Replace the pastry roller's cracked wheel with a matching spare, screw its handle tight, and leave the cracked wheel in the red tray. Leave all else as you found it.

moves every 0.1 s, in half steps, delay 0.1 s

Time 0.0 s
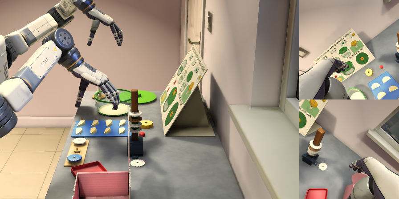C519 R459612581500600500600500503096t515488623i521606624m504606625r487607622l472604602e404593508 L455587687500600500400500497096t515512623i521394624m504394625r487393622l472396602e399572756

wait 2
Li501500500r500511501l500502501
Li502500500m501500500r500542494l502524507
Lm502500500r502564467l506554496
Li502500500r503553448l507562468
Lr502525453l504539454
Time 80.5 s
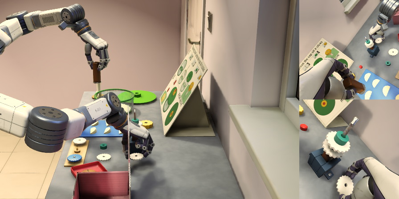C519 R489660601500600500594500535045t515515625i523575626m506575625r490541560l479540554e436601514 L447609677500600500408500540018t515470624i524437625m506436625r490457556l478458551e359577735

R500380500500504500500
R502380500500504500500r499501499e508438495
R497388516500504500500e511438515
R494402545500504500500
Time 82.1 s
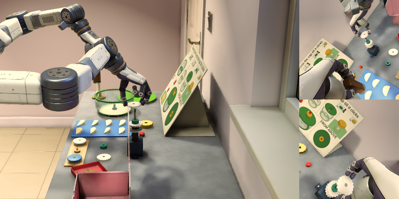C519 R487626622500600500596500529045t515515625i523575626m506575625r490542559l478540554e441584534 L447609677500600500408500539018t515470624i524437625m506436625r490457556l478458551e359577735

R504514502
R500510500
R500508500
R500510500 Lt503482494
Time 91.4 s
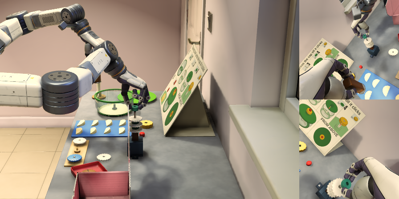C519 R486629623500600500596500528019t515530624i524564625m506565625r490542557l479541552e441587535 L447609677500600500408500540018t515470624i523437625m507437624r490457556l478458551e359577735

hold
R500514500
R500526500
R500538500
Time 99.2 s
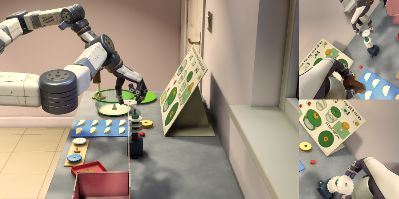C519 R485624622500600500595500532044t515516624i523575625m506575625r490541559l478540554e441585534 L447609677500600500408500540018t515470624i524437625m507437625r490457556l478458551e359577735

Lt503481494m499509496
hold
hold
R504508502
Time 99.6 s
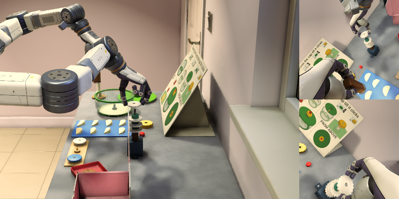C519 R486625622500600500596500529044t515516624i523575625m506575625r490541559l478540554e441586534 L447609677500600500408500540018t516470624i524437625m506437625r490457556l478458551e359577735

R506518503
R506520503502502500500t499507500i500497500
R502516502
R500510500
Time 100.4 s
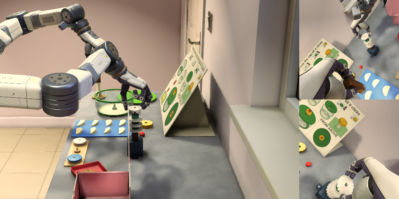C519 R487629623500600501596500528044t514516625i524575625m506575625r490541559l478540554e441588535 L447609677500600500408500540018t516470624i524437625m506437625r490457556l478458551e359577735

hold
Rt501506499
R500500500
hold
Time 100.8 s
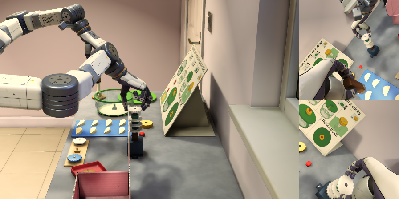C519 R487630623500600501596500528044t514516625i524575625m506575625r490541559l478540554e441589534 L447609677500600500408500540018t516470624i524437625m506437625r490457556l478458551e359577735

R500508500
R500522500
R500526500t501503500i500498500m500498500
Rt500500501i500499500m500499500
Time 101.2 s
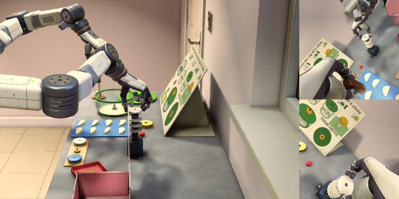C519 R487632623500600501596500528045t514516624i524575625m506575625r490541559l478540554e441590534 L447609677500600500408500540018t516470624i524437625m506437625r490457556l478458551e359577735

Rt500498500i500502500m500502500
R500500500t500496500i500505500m500505500
Rt500494499i500508500m500508500r500500502l500500501
Rt501496500l500500502
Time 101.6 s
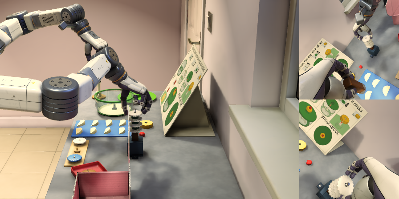C519 R487633623500600501596500528051t514513625i524579626m507578625r490541559l478540554e441591534 L447609677500600500408500540018t516470624i524437625m506437625r490457556l478458551e359577735

hold
Rt501501500i500501500r500500502l500500502
Rr500500502
Rr500500502l500500502
Rr500500502
Rr500500502
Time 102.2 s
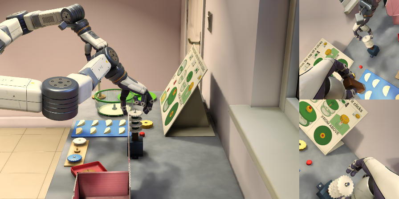C519 R487633623500600501596500528058t515510624i524583626m507583625r490541564l478540558e441591534 L447609677500600500408500540018t516470624i524437625m506437625r490457556l478458551e359577735

Rr500500502l501500501
R500496500500498500500 Lt501481493
R500478500500496500500
R498456496500494500500r500499501l500499501
R488436481498494500500
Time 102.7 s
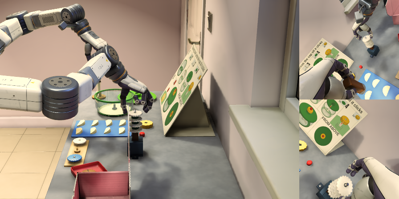C519 R487630623500600501595500530058t515510624i524583626m507583625r490541565l478540559e441589534 L447609677500600500408500540018t515470624i524437625m506437625r490457556l478458551e359577735

R474430458498494500500e498462452 L500500498500498500500
R458438432500494500500e493466422 L503498494500486500500
R443456409500494500500l501500500 L505498489500470500500
R434472396500494502500 L509500485500460500500
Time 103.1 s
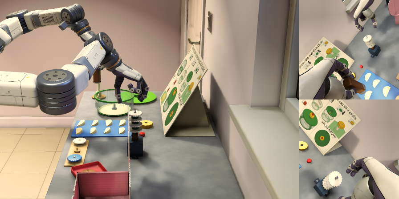C519 R480618612501600500594499534058t515510624i524583626m507583625r490540566l478539559e440583521 L448609677500600500405500532018t515470624i524437625m506437625r490457556l478458551e360576735

R434476394500492502500 L512498483500458500500
R432480396500492502500 L516500478500458500500
R434480396498492500500 L518500476500458500500
R432480396498494502500e446490395 L520500472500458500500
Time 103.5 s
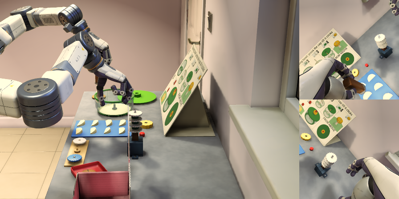C519 R467614592501600500592499539058t515510624i524583626m507583625r490540566l479539559e433583500 L451609673500600500400500504018t515470624i524437625m506437625r490457556l478458551e367570733

R434480396498494502500e438488397 L521500470500458500500e558442477
R436480399500494502500e430488400 L523500466500458500500
R441482405500492502500e427496410 L525498464502458500500
R451486422500494502500e435498428 L525500462500458500500
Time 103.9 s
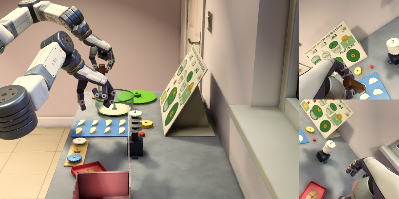C519 R455610573501600500591499542058t515510624i524583626m507583625r490540566l479539559e420581481 L455609667500600500403500477018t515470624i524437625m506437625r490457556l478458551e379559728

R465490443498494502500 L527498461500458500500
R481494470 L529500463500458500500
R493498489 L529500463500458500500
R498500500500498500500 L527500463500460500500
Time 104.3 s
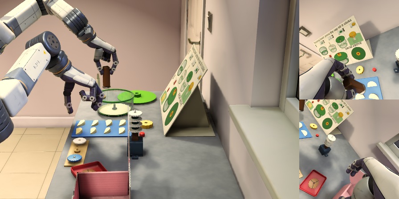C519 R450609565500600500589500545058t515510624i524583626m507583625r490540566l479539559e413581474 L460609660500600500413500451018t515470624i524437625m506437625r490457556l478458551e393550718

L527498463500460500500
L527500461500458500500
L527500461500458500500e560472428
R502500500 L527500461500458500500e554476429
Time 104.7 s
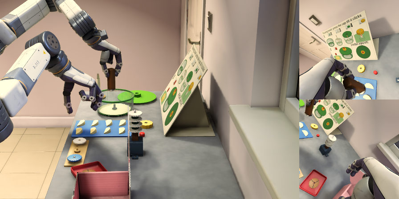C519 R450609565500600500589500545058t515510624i524583626m507583625r490540566l479539559e413581474 L465609652500600500429500429018t515470624i524437625m506437625r490457556l478458551e406544705

L527498463500458500500e550482431
L527500463500458500500e550490431
L527500463500460500500e546494431
L529500461500460500500e544496430
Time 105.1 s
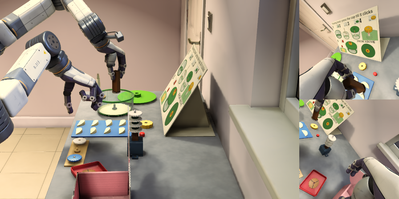C519 R451609565500600500589500545058t515510624i524583626m507583625r490540566l479539559e413582474 L470609645500600500451500413018t515470624i524437625m506437625r490457556l478458551e415541692

L527500461500460500500
L527500461500458500500
L527500463500458500500
L527500463500460500500
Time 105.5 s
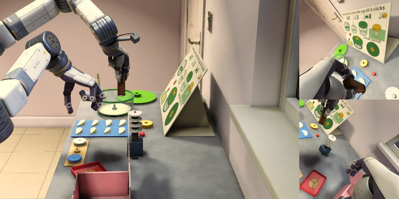C519 R451609565500600500589500545058t515510624i524583626m507583625r490540566l479539559e413582474 L475609638500600500477500403018t515470624i524437625m506437625r490457556l478458551e423542679

L527500463500460500500e527502427
L527500461500458500500e521496422
L527498463500458500500e519500422
L523498464500458500500
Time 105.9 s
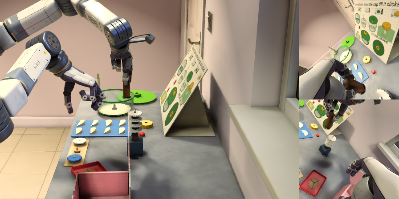C519 R451609565500600500589500545058t515510624i524583626m507583625r490540566l479539559e413581474 L480609631500600500504500400018t515470624i524437625m506437625r490457556l478458551e427543665

L523500468500460500500
L520502472500460498500
L518504476500460498500
L514506479500458500500
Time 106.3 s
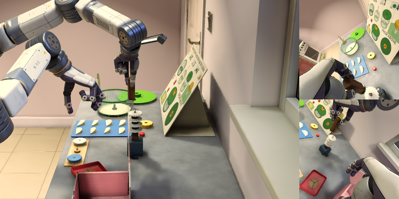C519 R451609565500600500589500545058t515510624i524583626m507583625r490540566l479539559e413582474 L484609625500600500531500405018t515470624i524437625m506437625r490457556l478458551e431548654

L512508483500458500500e511524447
L509510487500458500500e505514447
L507510493500462500500e500506454
L504506496500474500500e499504470
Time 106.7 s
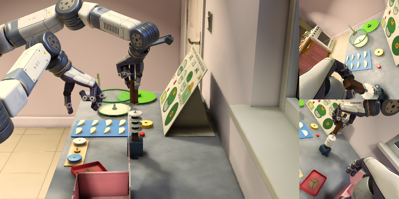C519 R451609565500600500589500545058t515510624i524583626m507583625r490540566l479539559e413582474 L486611623500600500555500417018t515470624i524437625m506437625r490457556l478458551e433552644

hold
hold
hold
L500510502
L500518504
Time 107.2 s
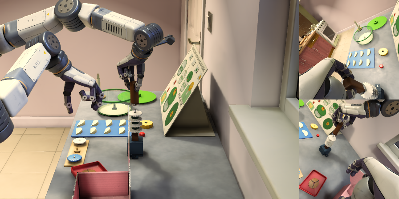C519 R451609565500600500589500545058t515510624i524583626m507583625r490540566l479539559e413582474 L486611622500600500560500420018t515470624i524437625m506437625r490457556l478458551e433552643

L500522502t502482494e505516514
R500500500 L500516502e507516511
L500512500e505514510
L500508502e503508506
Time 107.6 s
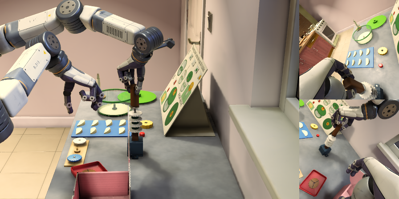C519 R451609565500600500589500545058t515510624i524583626m507583625r490540566l479539559e413582474 L486615623500600500559500420018t515470624i524437625m506437625r490457556l478458551e434555645

L500506500e503508506
L500506500
L500506500
L500506500
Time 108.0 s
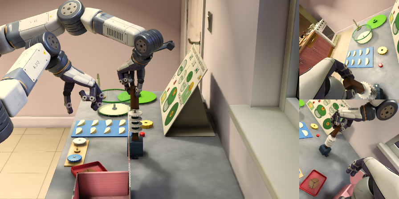C519 R450609565500600500589500545058t515510624i524583626m507583625r490540566l479539559e413582474 L486616623500600500559500420018t515470624i524437625m506437625r490457556l478458551e434556645

hold
L500502500
hold
hold
L500504498
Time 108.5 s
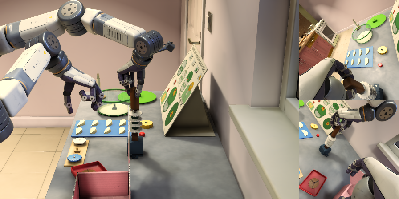C519 R451609565500600500589500545058t515510624i524583626m507583625r490540566l479539559e413582474 L486617623500600500559500420018t515470624i524437625m506437625r490457556l478458551e434556645

L500508498500504500500
L498508498500522500500
L498504498500544500500
L498502498500576500500
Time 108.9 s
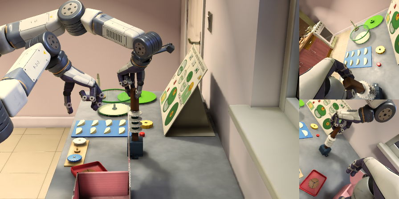C519 R450609565500600500589500545058t515510624i524583626m507583625r490540566l479539559e413582474 L486618622500600500549500413018t515470624i524437625m506437625r490457556l478458551e434555647

L500502500500598500500
L500502502500614500500e475444559
L500504502498616500500e477460576
L500504500500618500500
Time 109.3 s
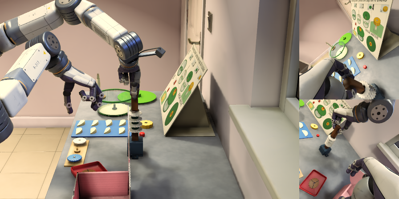C519 R450609565500600500589500545058t515510624i524583626m507583625r490540566l479539559e413582474 L486618623500600500482500402018t515470624i524437625m506437625r490457556l478458551e430546657

L500502500500616500500
L500502500500616500500
L500504500498614500500
L500504500498614500500
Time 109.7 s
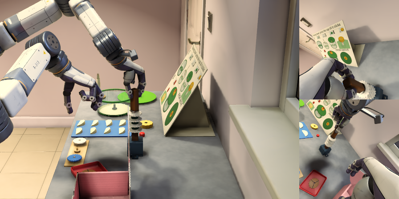C519 R450609565500600500589500545058t515510624i524583626m507583625r490540566l479539559e413582474 L486618622500600500419500441018t515470624i524437625m506437625r490457556l478458551e425544676

L500504500500616500500e463520604
L500504502500616500500
L500504502500614500500
L500504502498604502500e474542569
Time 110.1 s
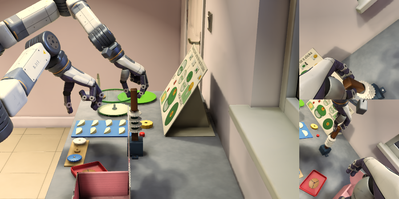C519 R450609565500600500589500545058t515510624i524583626m507583625r490540566l479539559e413582474 L486618622500600501401500513018t515470624i524437625m506437625r490457556l478458551e418549694

L502504502498594500500
L504504502498586500500
L504504502498584500500e507578530
L502504502500584502500e516592519
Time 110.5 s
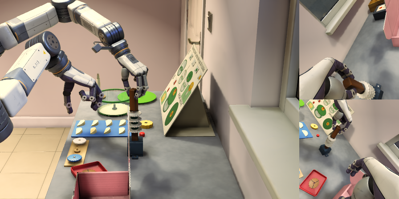C519 R450609565500600500589500545058t515510624i524583626m507583625r490540566l479539559e413582474 L486618622501600500425500566018t515470624i524437625m506437625r490457556l478458551e416558702

L502504504500590502500
L500504502500594502500
L500504500500602502500
L500504500500608502500e548542437
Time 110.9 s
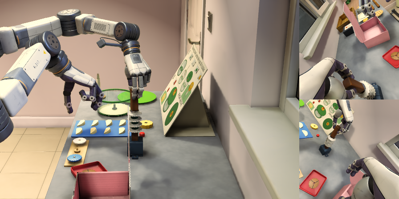C519 R450609565500600500589500545058t515510624i524583626m507583625r490540566l479539559e413582474 L486618623501600501476500597018t515470624i524437625m506437625r490457556l478458551e422573700

L502504500500614502500
L500504500500618502500e557514396
L500504498500618504500
L500504500502616504500
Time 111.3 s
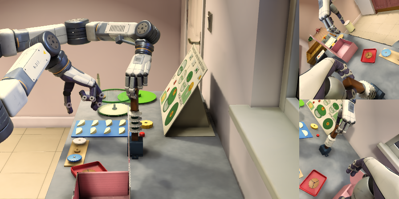C519 R450609565500600500589500545058t515510624i524583626m507583625r490540566l479539559e413582474 L486618623501600500549500587018t516470624i524437625m506437625r490457556l478458551e432576682

L498504498502610504500
L498504498502590502500e524488389
L498504500502562502500t500489497i499506498m500505498e511476423
L500502502502530502500t500498500i500501500m500501500
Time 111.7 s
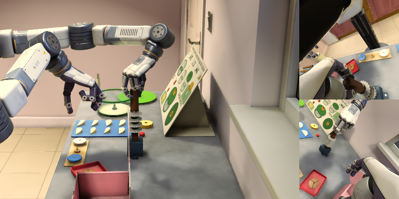C519 R450609565500600500589500545058t515510624i524583626m507583625r490540566l479539559e413582474 L486618622501600499590500544018t516470624i524437625m506437625r490457556l478458551e437574662

L500502502502500502500t500502500i500498500m500498500
L500502502500472502500t500503500i500496500m500496500
L500504502500442502500t500507500i500491500m500492500r500501501l500501501
L500502502500412500500t500508500m500491500r500500503l500500503e476496607
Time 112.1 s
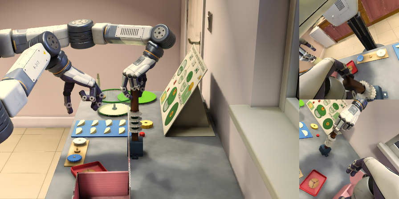C519 R451609565500600500589500545058t515510624i524583626m507583625r490540566l479539559e413582474 L486618622500600500583500555026t515474624i524433625m506433625r490457556l478458551e437574665

L498500502500390500500t500506500m500494500r500501504l501502505
L498496502500380500500t500502500r500501503l501501503e452484631
L498496500498378500500r500503504l501502505
L500496500498378500500r500502504e439468604
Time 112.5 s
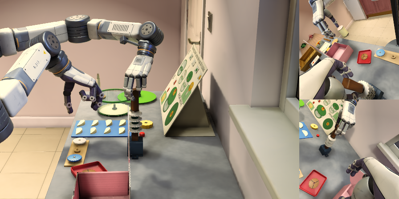C519 R450609565500600500589500545058t515510624i524583626m507583625r490540566l479539559e413582474 L486618623500600501525499597037t515479624i524427625m506427625r490459561l478460556e428572689

L498500500498380500500
L498498500498388500500r500500502l500500502
L498498498498394500500r500500502e455420530
L500498498498406498500
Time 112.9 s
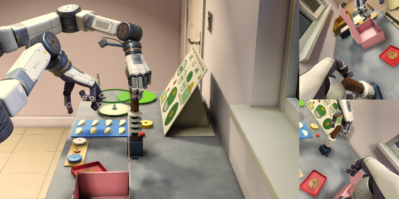C519 R450609565500600500589500545058t515510624i524583626m507583625r490540566l479539559e413582474 L486618623500600500453499588037t515479624i524427625m506427625r490460565l478461559e418562701

L502498498500412498500e474398478
L500500498500418500500
L500498500500420500500e493434463
L500500500500418500500e506474473
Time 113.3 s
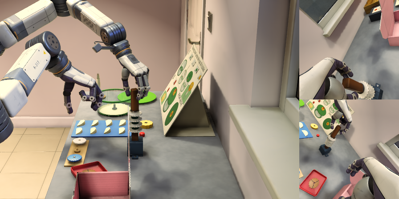C519 R450609565500600500589500545058t515510624i524583626m507583625r490540566l479539559e413582474 L486618622500600500414500550037t515479624i524427625m506427625r490460565l478461560e415545696

L502500500500416500500e520510480
L502500502500404500500e531512465
L502500500498392500500
L502498498500382500500
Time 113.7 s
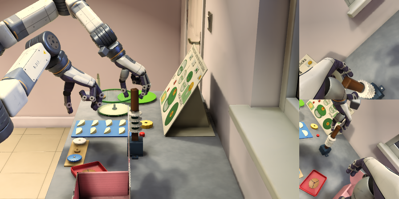C519 R451609565500600500589500545058t515510624i524583626m507583625r490540566l479539559e413582474 L486618623500600500400500492037t515479624i524427625m506427625r490460565l478461560e419546689

L502498496500378500500e540478392
L500498498502378500500
L500500500502378500500e533494384
L500502500500378502500e530508391
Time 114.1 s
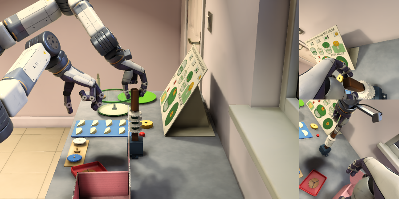C519 R450609565500600500589500545058t515510624i524583626m507583625r490540566l479539559e413581474 L486618623501600500436500423037t515479624i524427625m506427625r490460565l478461560e427543670

L500500500500378502500
L500500498500378502500
L500500498500380502500t500496500i500505500m500504500e527550425
L500502498500398500500
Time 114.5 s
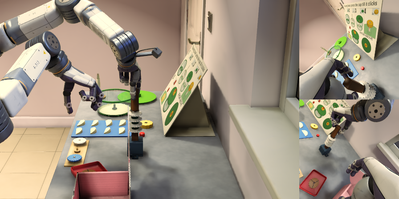C519 R450609565500600500589500545058t515510624i524583626m507583625r490540566l479539559e413582474 L486618622500600500511500401036t515479624i524428625m506428625r490460565l478461560e432550653

L500500500500424500500i500505500
L498500500500456500500t500499500i500501500m500500501
Lt500493499i500503499m500503499r500499499l501500499
Lt500499500i500501500m500501500r500500501l501500500
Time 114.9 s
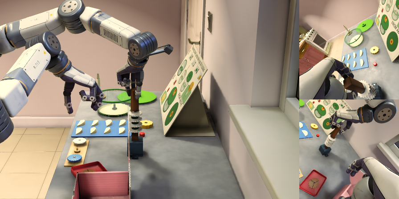C519 R451609565500600500589500545058t515510624i524583626m507583625r490540566l479539559e413582474 L486618622500600500545500411028t515474624i524433625m506431625r490460565l478461560e434555648

Lt500493499i500505499m500504499r500499499l501500498
Lt500498501i500503501m500503501r500500501l500500501
Li500504501m500504501
Lt500504501i500498501m500504501l500500501
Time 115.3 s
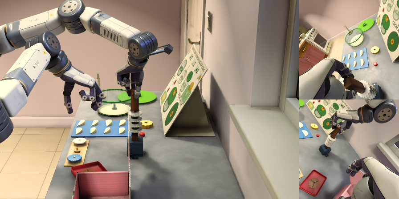C519 R450609565500600500589500545058t515510624i524583626m507583625r490540566l479539559e413582474 L486618622500600500545500411021t515471624i524435626m506435625r490460566l479461560e434555648

Li500498500m500505500
Lt500492498i499505498m500503498r500500499l500500499
Lt501482495i499511497m499506497r500500497l500500497
Lt502476492i498513496m499508495l501500497
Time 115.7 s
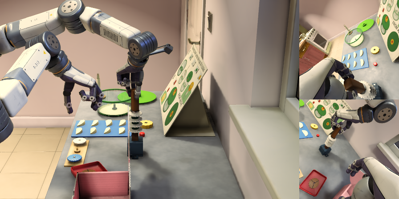C519 R451609565500600500589500545058t515510624i524583626m507583625r490540566l479539559e413582474 L486618622500600500545500410019t515471624i523437625m506437625r490460565l479461559e434555648

Lt502479493m499510496r500500497
Lr500500497l501499497
hold
Lr500500497
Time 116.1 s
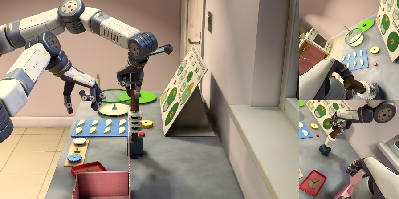C519 R450609565500600500589500545058t515510624i524583626m507583625r490540566l479539559e413582474 L486618622500600500545500410018t515470624i523437625m506437625r490460561l479460555e434555648

Li499511497r500500497l500500498
hold
L500500500500510500500
L500500502500530500500m500509496r500499498l500499498
L500500502500560500500e488466525
